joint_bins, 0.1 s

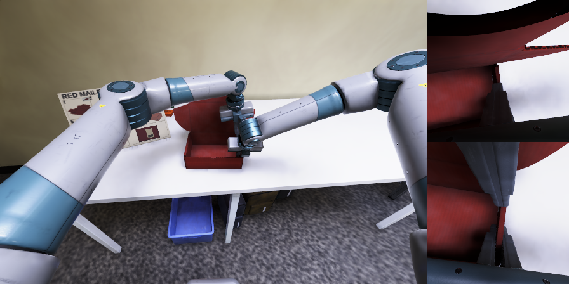R joints 108 27 -126 116 61 -60 101, 643 -136 25, 47 -2 -88, -3 -100 1, 9. L joints 95 0 -95 65 98 -77 64, 687 -131 97, 7 -18 -98, -2 -98 18, 0. Torso joints 541. Base. Head -1 41. Camera 136 -2 545, 76 -2 -65, -2 -100 0

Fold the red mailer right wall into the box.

128 129 128 128 128 128 128 9 128 128 128 128 128 128 128 0 128 128 128 128 128 128
